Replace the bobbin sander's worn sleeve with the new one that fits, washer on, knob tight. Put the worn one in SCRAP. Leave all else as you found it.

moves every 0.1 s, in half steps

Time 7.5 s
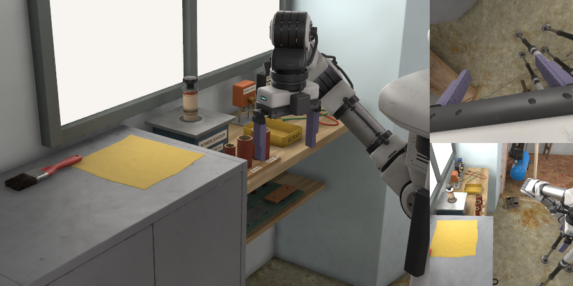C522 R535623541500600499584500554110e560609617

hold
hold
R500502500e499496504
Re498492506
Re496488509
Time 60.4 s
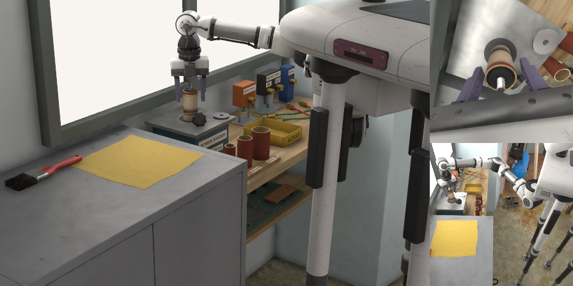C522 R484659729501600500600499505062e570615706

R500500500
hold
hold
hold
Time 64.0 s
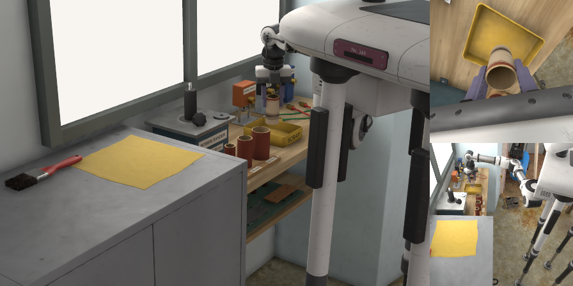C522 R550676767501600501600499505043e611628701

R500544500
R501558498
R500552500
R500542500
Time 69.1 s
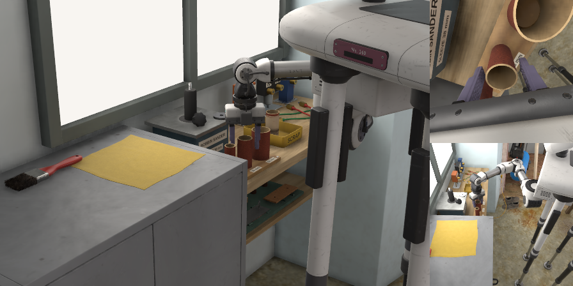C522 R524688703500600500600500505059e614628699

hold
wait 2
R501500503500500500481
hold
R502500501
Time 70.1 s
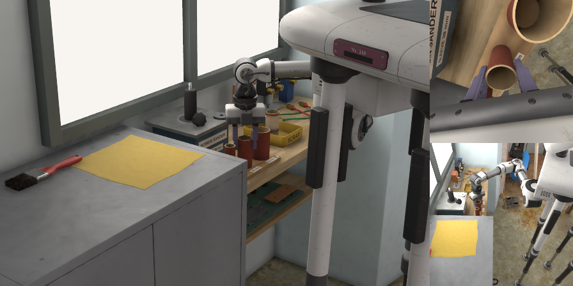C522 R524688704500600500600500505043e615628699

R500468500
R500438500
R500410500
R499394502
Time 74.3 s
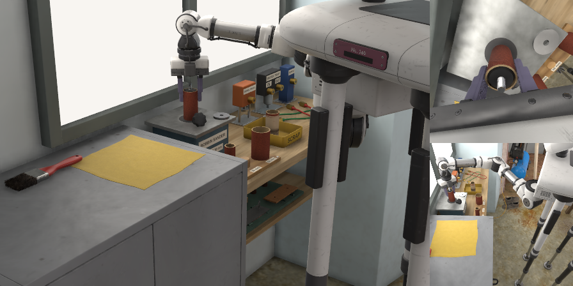C522 R484659729500600500600500505043e570615705

R500508500
R500510500
R500500500
hold
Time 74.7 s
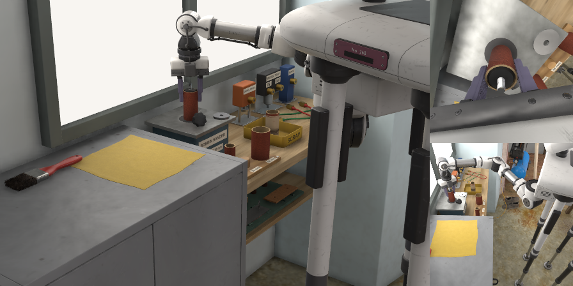C522 R484659729500600500600500505044e570615706

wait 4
R500500500500500500522
hold
hold
hold
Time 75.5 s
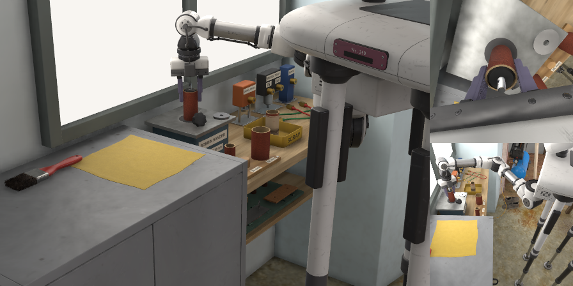C522 R484659729501600500600499505043e570615705

hold
hold
hold
hold
R500470500500504500500
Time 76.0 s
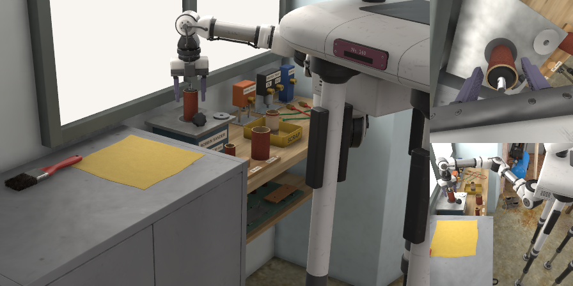C522 R484659729501600500600499505066e570615705

R502440501500510500500
R506418500500522500500
R517424500500532500500
R541448506500538500500
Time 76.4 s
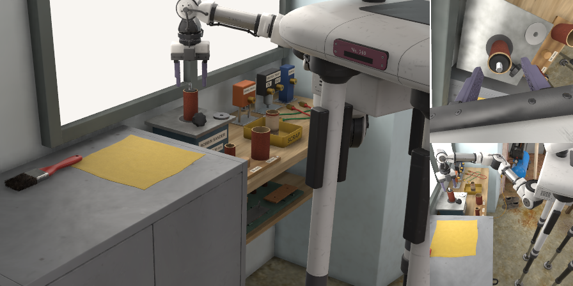C522 R485646729501600500600499492066e569608703

R566474507500540500500
R581498509500540500500
R581514509500540500500
R568536508500540500500
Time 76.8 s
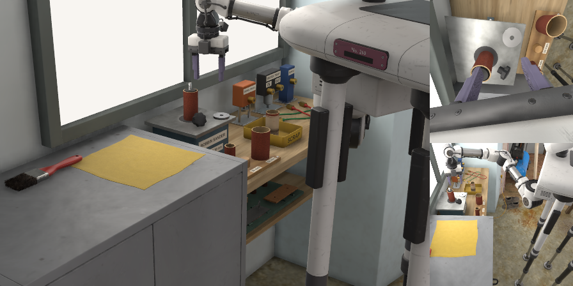C522 R500644731500600500593500464066e583606702

R550558505500540500500
R529576503500536500500
R512582503500530500500
R502576501500518500500
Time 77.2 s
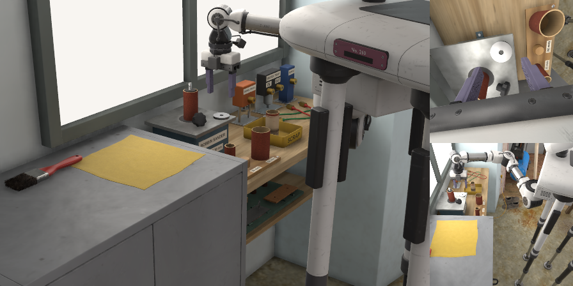C522 R507655732500600500583500444066e592610703

R500562500
R501536498
R500514500
hold
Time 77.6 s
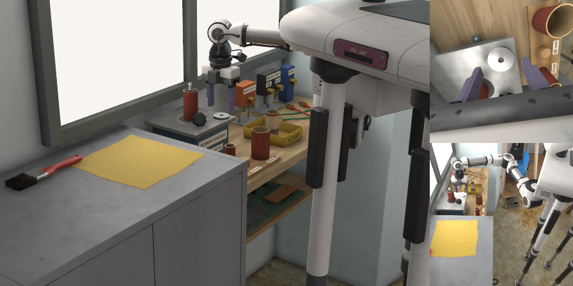C522 R507666732500600500580500439066e593614704

hold
R500514500
R502530501
R502536501
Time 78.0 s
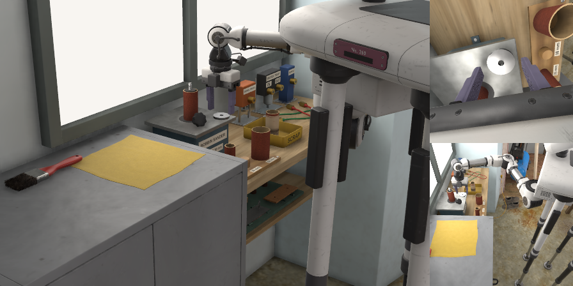C522 R507670732500600500580500440066e593615704

R499528502
R499516502
hold
hold
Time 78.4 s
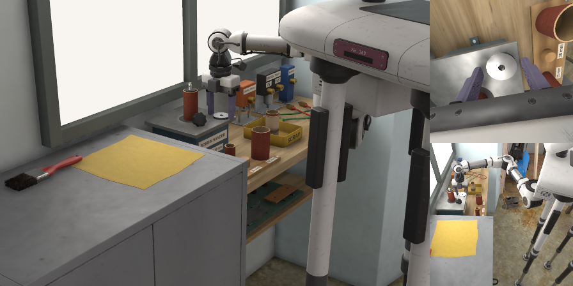C522 R507672732500600500580500440066e593617705

hold
R500498500500500500460
R500500500500500500460
R500500500500500500460
hold
R500500500500500500460
R500500500500500500460
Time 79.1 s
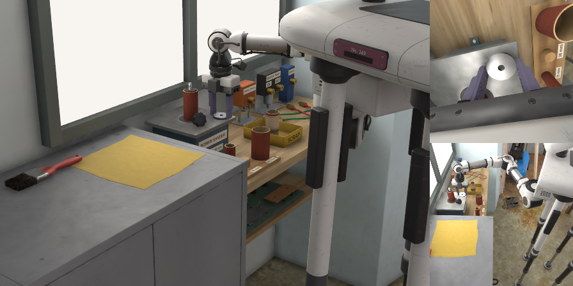C522 R507672732500600500580500440048e593617705

R500500500500500500490
R500500500500500500490
R500484500500500500490
R500454500
R500424500500492500500
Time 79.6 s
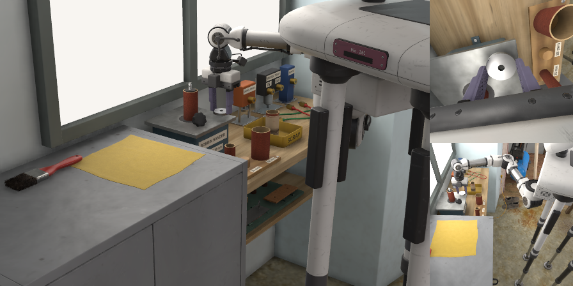C522 R507667732500600500580500440048e593616704

R500406500500478500500
R496402500500466500500
R490402498498460499500
R471414497500460500500
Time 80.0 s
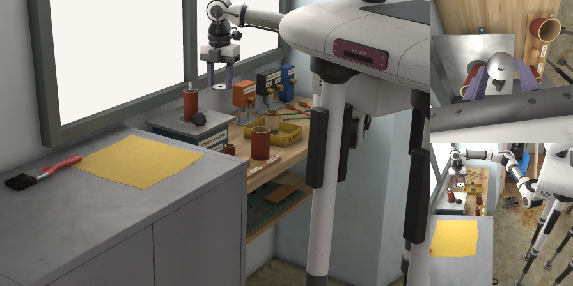C522 R506650732500600500590500457048e590608702

R447432494500460500500
R422458490501460498500
R409482490501460498500
R418504491500468500500
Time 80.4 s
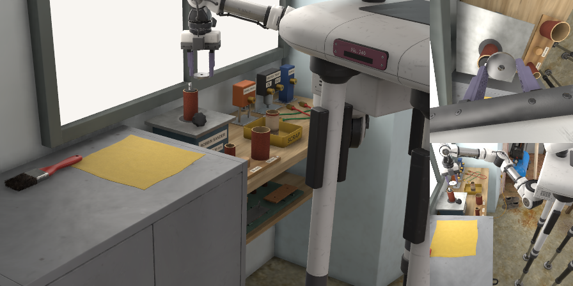C522 R492640730501600500599499484048e575605702

R440518493500478500500
R467520497500488500500
R487512499
hold
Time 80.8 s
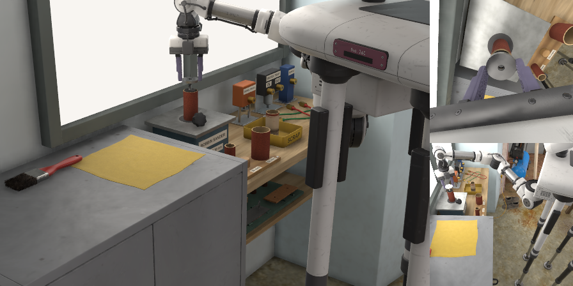C522 R484643729501600500600499495048e567607703

hold
hold
R498500499
hold
R497502497
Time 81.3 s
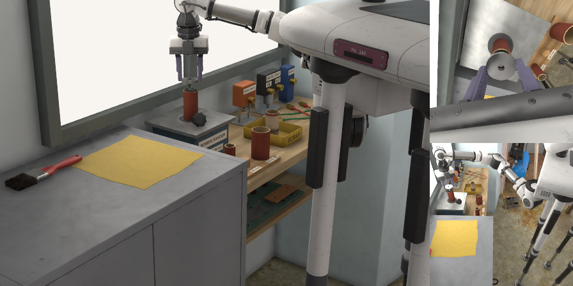C522 R484643729501600500600499495048e567607703

R499504497
R498508499
R500510500
R500510500
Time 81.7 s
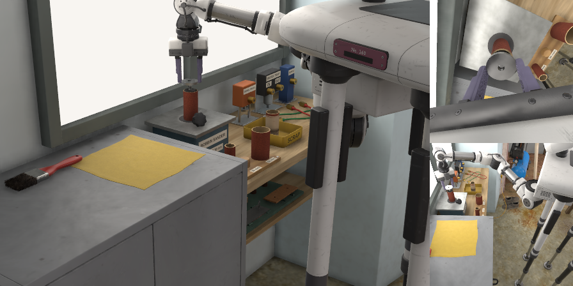C522 R484645729501600500600499494048e567608703

R500510500
R500510500
R500512500
R500512500
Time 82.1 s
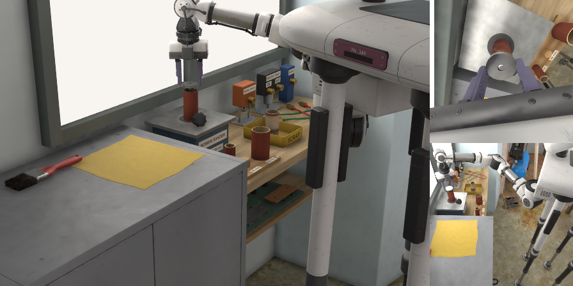C522 R484647729501600500600499494048e568609703

R500512500
R500510500
R500506500
R500502500
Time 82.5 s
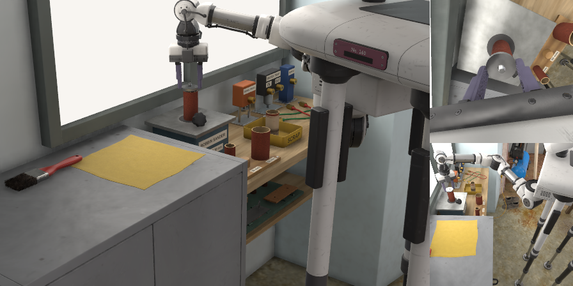C522 R484649729501600500600499494048e568610704

hold
hold
R500500500500500500514
hold
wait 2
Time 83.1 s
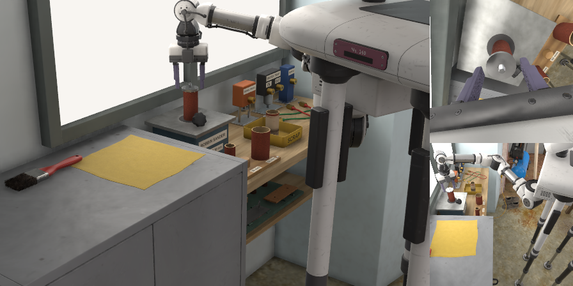C522 R484649729501600500600499494062e568610704

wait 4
R500478500
R500456500
R500440500
R501444496502498501497
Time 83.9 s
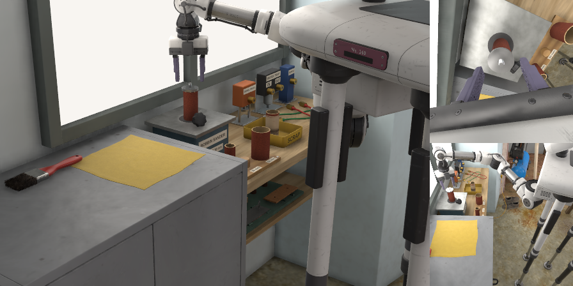C522 R484642729501600500600499494062e567606703

R506476490509488504500
R511512483519476507500
R513534477523468507500
R512536475525468508500
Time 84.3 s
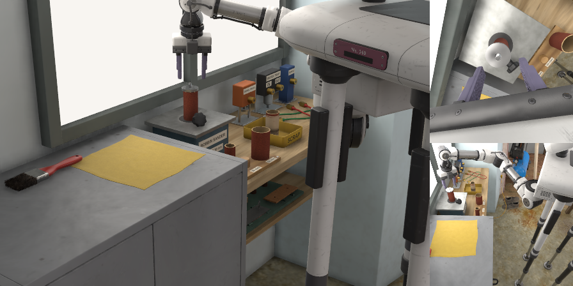C522 R486641726496599511600503508059e574605703

R513536473523468507500
R513534473522468509500
R512534475522468509500
R510534474525468508500
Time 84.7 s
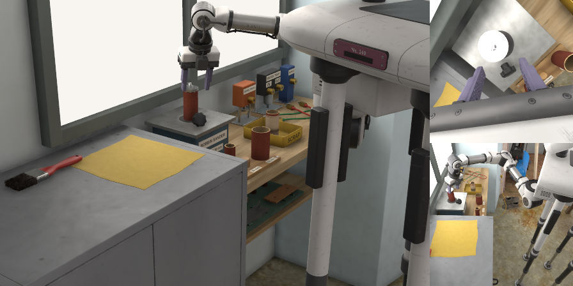C522 R488648721487596525595505531059e585608703

R510534474525468508500
R511534472523468507500
R513534473523468507500
R511532472523468507500
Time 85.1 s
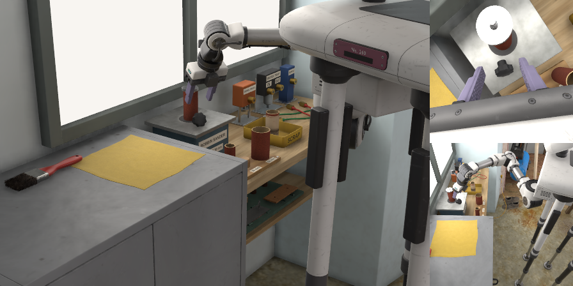C522 R490655716476590536587503550059e595611702

R512534470517476507500
R514534471511484504500
R510522480506492502500
hold
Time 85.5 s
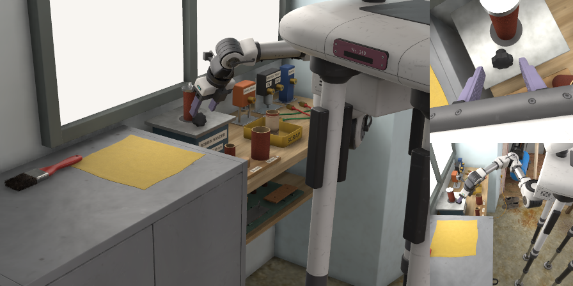C522 R493662710467584542578499563059e602614702

hold
hold
hold
R497514507
R493528512
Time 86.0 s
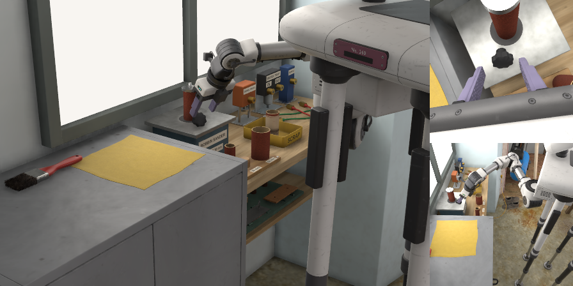C522 R493662710467585542578500563059e601614702

R489540517
R489540517
R490534515
R491524512
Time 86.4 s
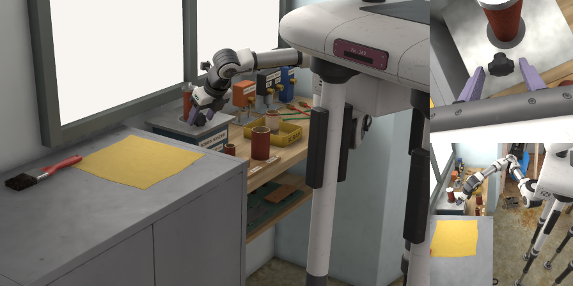C522 R491670714467585542578500563059e600618703

R495512507
hold
R500500500
R500500500500500500460
R500500500500500500460
R500500500500500500460
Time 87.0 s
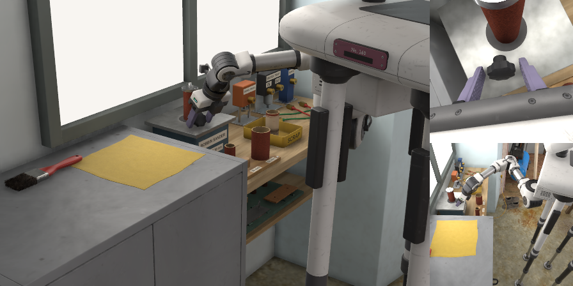C522 R490672714467585542578500563059e599619704

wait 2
R500500500500500500460
R500500500500500500490
R500500500500500500490
R500496500500500500490
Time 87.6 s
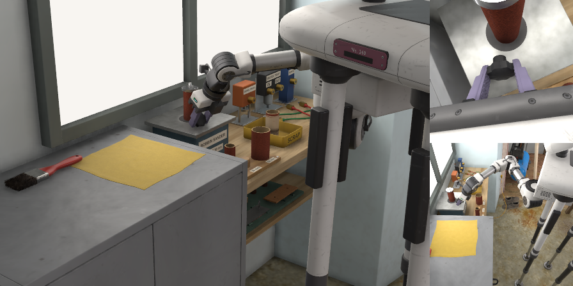C522 R490672714467585542578500563038e599619704

R500476500
R500450500
R500430500
R500420500
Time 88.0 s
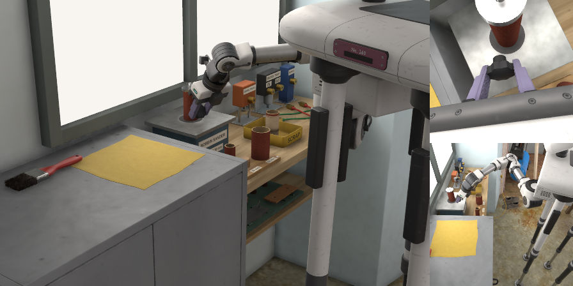C522 R490663714467585542578500563038e599615702

R499410502
R499404502
R500410500e493468491
R500426500499506502500
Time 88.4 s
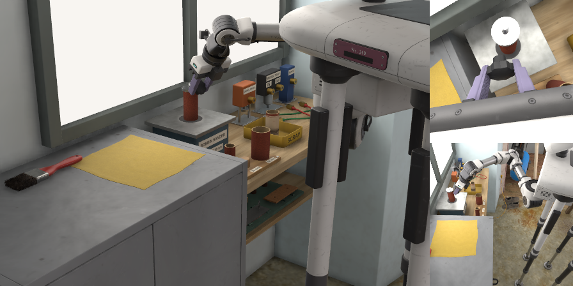C522 R490645714467585542578500563038e599607700

R500458500487534516500
R500484500475564531500
R500500500469582539500
R499502502468584541500
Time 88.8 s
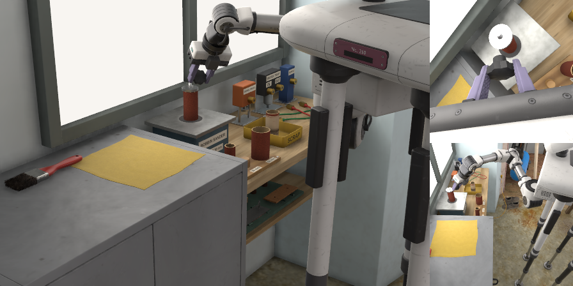C522 R490639714467585542593521529038e598605700

R500502500468584543500
R499500502467580540500
R497502507464556525500
R493502512461530510500
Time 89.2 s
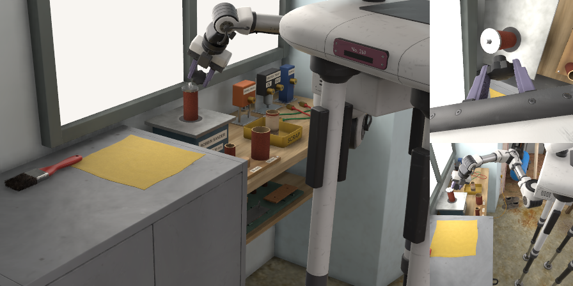C522 R490640715467586538586544473038e597607700

R491504516461514501500
R491504518461510501500
R491504518461508501500
R491502518459508501500
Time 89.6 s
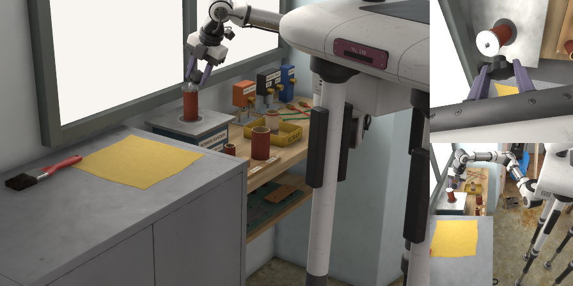C522 R488640718468594516582535455038e593612703

R491500516461508500500
R490500515461510500500
R490500515461510500500
R489500517461510501500
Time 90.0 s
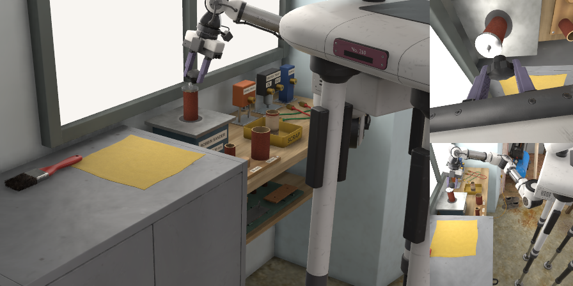C522 R486640722469595491579520442038e586616705

R489500517461510501500
R491498518461510500500
R489498522468508500500
R488498523474506500500
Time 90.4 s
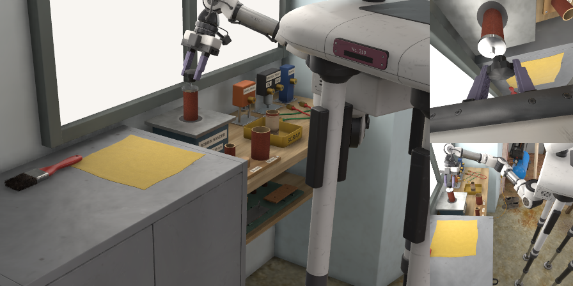C522 R484640725467589468575504434038e579620707

R491498516
R497500507
R500500500500500500500
R500500500
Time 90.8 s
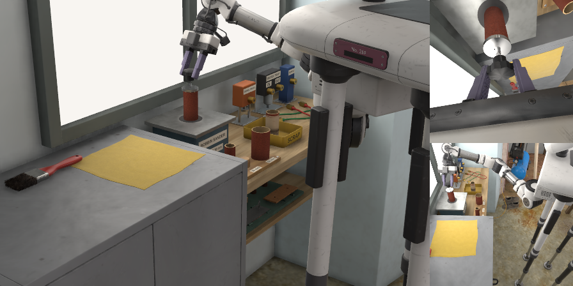C522 R483640728467587463574500433038e576621707

hold
hold
R499500502
R499502502
R499506502
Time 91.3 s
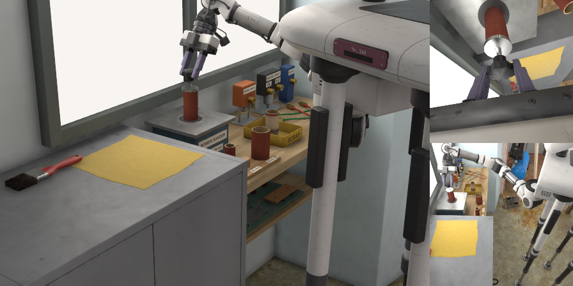C522 R482640728467587463574500432038e575621707

R500508500
R500510500
R500510500
R500510500
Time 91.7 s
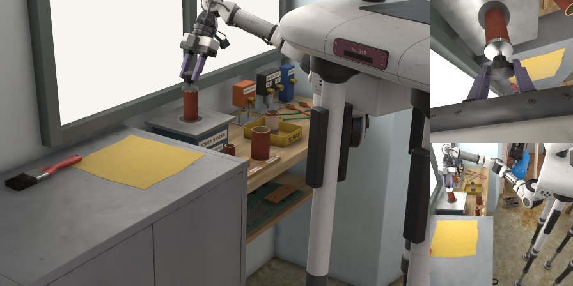C522 R482642728467587463574500432038e576622707

R500510500
R500510500
R500508500
hold
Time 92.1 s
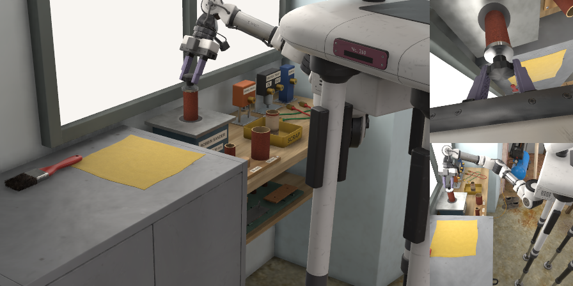C522 R482644728467587463574500432038e576623708

hold
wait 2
R500502500
hold
hold
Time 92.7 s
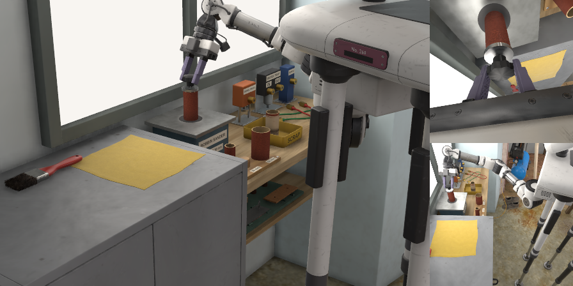C522 R483644728467587463574500432038e577624708

hold
R497500501500500500518
hold
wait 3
R500500500
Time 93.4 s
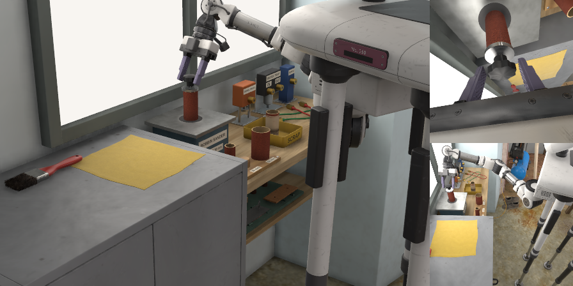C522 R482644728467587463574500432056e576623708

hold
hold
R502500501504500495500
R502502501514500486500
R504500501524500477500
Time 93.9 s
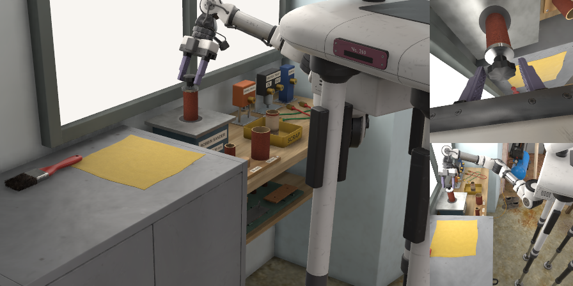C522 R483644728470589466574499432056e576622707

R503500503529500475500
R505500504529500475500
R505500504527500474500
R505498504527500474500
